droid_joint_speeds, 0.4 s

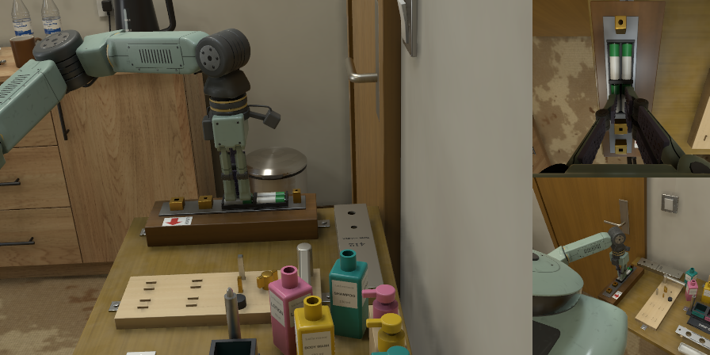R joints -63 104 81 107 74 94 -32, 686 59 77, 1 0 -100, -24 -97 0, 13. Torso joints 553. Base. Camera 550 -1076 610, 15 90 -41, 98 -20 -8

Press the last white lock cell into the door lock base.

[-0.01, 0.03, -0.05, -0.02, -0.04, 0.03, 0.01, 0.89, -0.001, 0.000, 0.000, 0.000]
